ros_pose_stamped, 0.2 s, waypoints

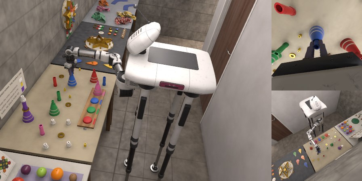R 741 -336 135, 0 -1 -100, -32 -95 1, 17. Base. Camera 148 1165 1301, 1 -77 -63, -99 -12 12
pose: {position: {x: 0.7413, y: -0.3358, z: 0.1352}, orientation: {x: 0.987, y: -0.162, z: 0.001, w: 0.004}}
gripper: {position: 0.0174}
base: {forward: 0.0000, left: 0.0000, turn_left: 0.000}

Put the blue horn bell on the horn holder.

pose: {position: {x: 0.7082, y: -0.3101, z: 0.1416}, orientation: {x: 0.989, y: -0.146, z: 0.000, w: 0.001}}
gripper: {position: 0.0084}
base: {forward: 0.0000, left: -0.0001, turn_left: 0.000}
